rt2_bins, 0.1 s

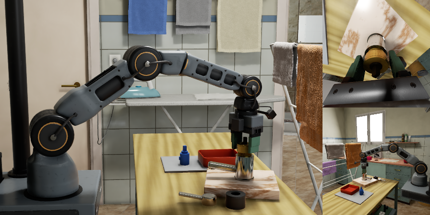R 629 138 135, 0 0 -100, 57 -82 0, 57. Base. Camera 272 -1264 493, 7 98 -16, 100 -7 0

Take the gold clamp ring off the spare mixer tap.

0 128 128 128 128 128 85 101 128 128 128
